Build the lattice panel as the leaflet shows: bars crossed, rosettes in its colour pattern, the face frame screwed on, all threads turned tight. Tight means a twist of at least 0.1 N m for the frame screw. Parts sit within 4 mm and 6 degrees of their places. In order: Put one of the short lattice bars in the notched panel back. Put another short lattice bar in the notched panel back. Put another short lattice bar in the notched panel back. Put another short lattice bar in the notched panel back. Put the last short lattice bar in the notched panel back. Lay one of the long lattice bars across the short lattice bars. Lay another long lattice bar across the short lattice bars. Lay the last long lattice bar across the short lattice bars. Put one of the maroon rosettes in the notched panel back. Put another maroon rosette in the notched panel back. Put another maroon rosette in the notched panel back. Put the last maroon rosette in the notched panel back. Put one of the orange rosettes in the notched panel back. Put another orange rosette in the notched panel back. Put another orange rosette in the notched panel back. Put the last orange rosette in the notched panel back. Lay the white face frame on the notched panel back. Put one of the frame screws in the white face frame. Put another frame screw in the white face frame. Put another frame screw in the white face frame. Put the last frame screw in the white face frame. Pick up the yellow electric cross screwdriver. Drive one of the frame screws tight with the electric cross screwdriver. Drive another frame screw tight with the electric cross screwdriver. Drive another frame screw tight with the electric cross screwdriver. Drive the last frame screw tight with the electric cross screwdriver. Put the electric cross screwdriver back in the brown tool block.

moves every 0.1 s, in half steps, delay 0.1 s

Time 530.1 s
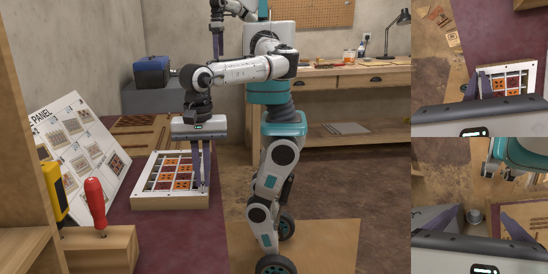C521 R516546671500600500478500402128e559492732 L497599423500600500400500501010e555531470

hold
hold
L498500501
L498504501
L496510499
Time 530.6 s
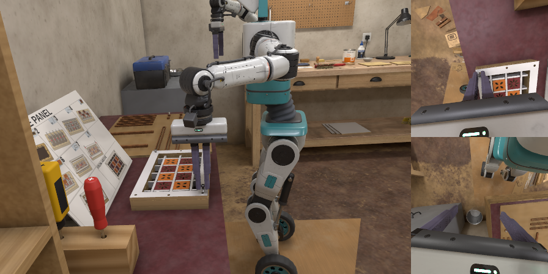C521 R516546672500600500478500402128e559492732 L497600422500600500400500501010e555531470

L496508501
hold
L498500501
L497502499
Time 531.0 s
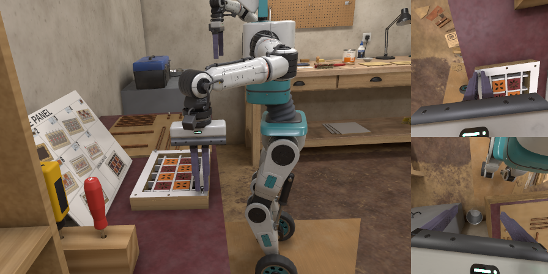C521 R516546672500600500478500402128e559492732 L496601423500600500400500501010e554531470

hold
L501500497
hold
L504500499e503510501
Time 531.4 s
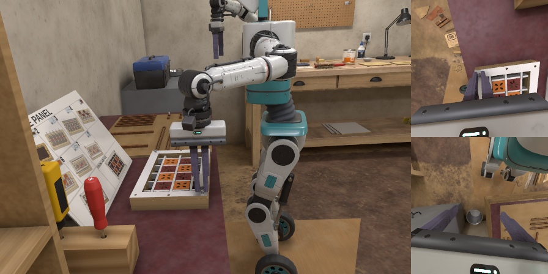C521 R516546672500600500478500402128e559492732 L496601422500600500400500501010e554531470

L503502501e502506499
L499504503e500502500
L498506501
L498508501
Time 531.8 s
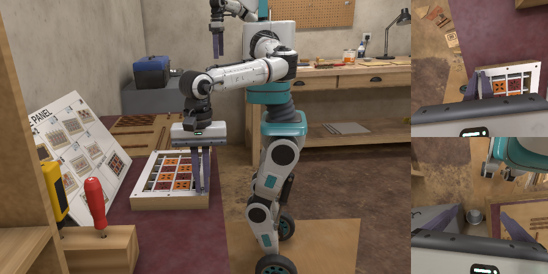C521 R516546672500600500478500402128e559492732 L496602423500600500400500501010e554532470

L500510500
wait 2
L500502500500500500510
L500502500500500500508
hold
